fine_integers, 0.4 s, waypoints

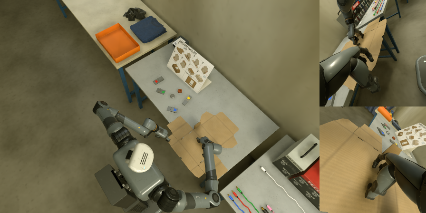R 559 -44 805, 1 -1 -100, 18 98 0, 32, tips 17 13 110, 27 79 111, 6 44 75, -13 40 67. L 338 179 842, 2 -3 -100, -61 79 -3, 32, tips 17 -13 110, 27 -80 112, 6 -44 75, -13 -40 67. Base. Camera 25 -288 2438, 26 39 -88, 80 -59 -3
55923,-4373,80487,2874,31165,-69,3230,1725,1276,10975,2691,7931,11067,560,4380,7492,-1308,4001,6687,33840,17861,84154,-10176,29642,-495,3242,1720,-1289,10995,2690,-7972,11211,560,-4391,7517,-1312,-4049,6714,0,0,0

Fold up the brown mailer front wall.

55902,-4486,80104,2900,31176,-146,3271,1725,1281,10982,2688,8028,11208,560,4385,7482,-1309,4000,6718,26175,17139,79450,-10546,29611,-73,3254,1717,-1196,11056,2699,-7957,11208,560,-4340,7505,-1314,-4054,6717,-4,1,1
